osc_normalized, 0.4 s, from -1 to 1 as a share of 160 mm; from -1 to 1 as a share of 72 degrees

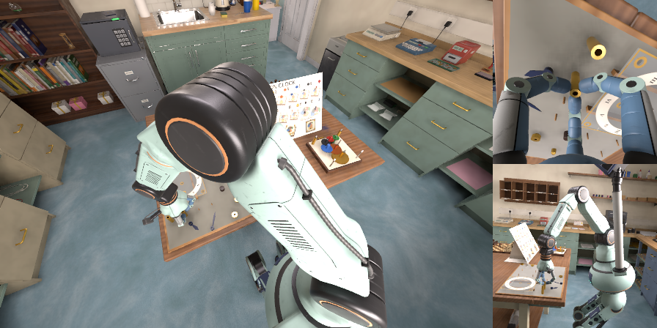R 335 318 43, 0 -1 -100, 99 -13 0, 14, tips 0 -15 133, 13 7 133, -13 8 133. Base. Head -24 55. Camera 41 181 679, 52 -23 -82, -41 -91 0

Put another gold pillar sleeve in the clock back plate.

[-0.001, 0.000, -0.007, 0.000, 0.000, 0.000, 1.00, 0.000, 0.011, -0.010, -0.018, -0.015, -0.017, 0.017, -0.011, -0.017, 0.000, 0.000, 0.000, 0.000, 0.000]
